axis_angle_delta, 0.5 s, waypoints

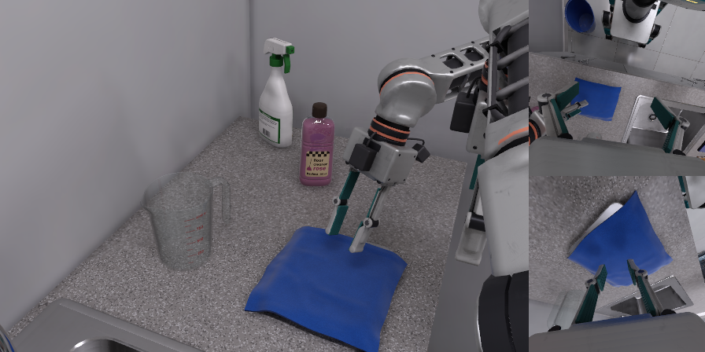R 599 -183 88, 19 33 -93, -87 50 0, 46. L 416 -56 263, 0 0 -100, 0 100 0, 144. Camera 450 510 660, 34 -77 -55, -91 -40 0

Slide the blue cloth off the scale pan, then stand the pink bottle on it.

right position: 0.8 1.3 -3.6; rotation: 0.64 -0.60 0.48 0.7
left position: 0.0 0.0 0.0
